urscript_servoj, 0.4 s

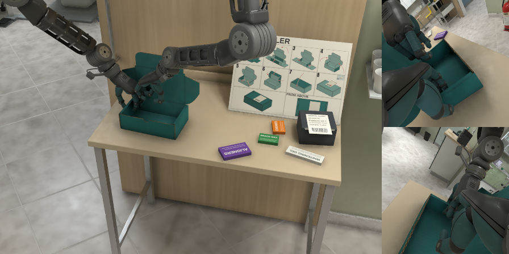R joints -23 23 -60 97 12 -33 -35, 44 43 907, 0 0 -100, 6 100 0, 18, tips 16 24 106, 17 71 107, 6 43 74, -10 40 66. L joints -31 37 -43 92 56 -20 -81, 65 147 851, 6 2 -100, -8 100 2, 28, tips 15 -26 124, 21 -69 125, 4 -69 125, -13 -70 121. Torso joints 687. Base. Camera -1166 -656 1807, 74 33 -59, 40 -92 -1
servoj([-0.4007, 0.3964, -1.0514, 1.6918, 0.2018, -0.5828, -0.6083]) # right
rq_move(207) # right
set_thumb([0.016, 0.024, 0.106]) # right
set_index([0.017, 0.071, 0.107]) # right
set_middle([0.006, 0.043, 0.074]) # right
set_ring([-0.010, 0.040, 0.066]) # right
servoj([-0.5433, 0.6505, -0.7451, 1.6112, 0.9729, -0.3552, -1.4168]) # left
rq_move(180) # left
set_thumb([0.015, -0.026, 0.124]) # left
set_index([0.021, -0.069, 0.125]) # left
set_middle([0.004, -0.069, 0.125]) # left
set_ring([-0.013, -0.070, 0.121]) # left
set_torso([0.687])
set_base([0.000, 0.000, 0.0000])

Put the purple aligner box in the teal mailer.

servoj([-0.4002, 0.3923, -1.0513, 1.6859, 0.1979, -0.5791, -0.6091]) # right
rq_move(206) # right
set_thumb([0.016, 0.023, 0.106]) # right
set_ring([-0.010, 0.040, 0.065]) # right
servoj([-0.6164, 0.8919, -0.7708, 1.8633, 0.9935, -0.3245, -1.4843]) # left
rq_move(131) # left
set_thumb([0.015, -0.013, 0.124]) # left
set_index([0.021, -0.081, 0.125]) # left
set_middle([0.004, -0.080, 0.125]) # left
set_ring([-0.013, -0.081, 0.121]) # left
